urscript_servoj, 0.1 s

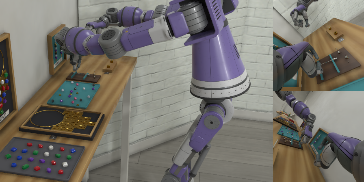R joints 70 21 -32 36 109 -72 -87, 618 -117 113, 17 53 -83, 26 78 56, 10, tips 17 29 106, 17 65 107, 6 43 75, -10 41 66. L joints 76 18 -63 46 93 -65 -61, 581 71 35, -2 -1 -100, -25 97 0, 6, tips 18 -32 106, 18 -62 108, 7 -43 74, -10 -40 66. Torso joints 519. Base. Camera -265 1495 729, 32 -84 -44, -93 -37 4
servoj([1.2149, 0.3659, -0.5616, 0.6233, 1.9007, -1.2540, -1.5107]) # right
rq_move(228) # right
set_thumb([0.017, 0.029, 0.106]) # right
set_index([0.017, 0.065, 0.107]) # right
set_middle([0.006, 0.043, 0.075]) # right
set_ring([-0.010, 0.041, 0.066]) # right
servoj([1.3260, 0.3210, -1.1048, 0.8019, 1.6238, -1.1293, -1.0628]) # left
rq_move(240) # left
set_thumb([0.018, -0.032, 0.106]) # left
set_index([0.018, -0.062, 0.108]) # left
set_middle([0.007, -0.043, 0.074]) # left
set_ring([-0.010, -0.040, 0.066]) # left
set_torso([0.519])
set_base([0.000, 0.000, 0.0000])

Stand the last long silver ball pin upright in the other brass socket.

servoj([1.2139, 0.3669, -0.5615, 0.6264, 1.9007, -1.2535, -1.5092]) # right
rq_move(227) # right
set_ring([-0.010, 0.040, 0.067]) # right
servoj([1.2981, 0.3024, -1.0990, 0.7637, 1.6143, -1.0961, -1.1076]) # left
set_thumb([0.018, -0.031, 0.106]) # left
set_base([0.000, 0.000, 0.0001])
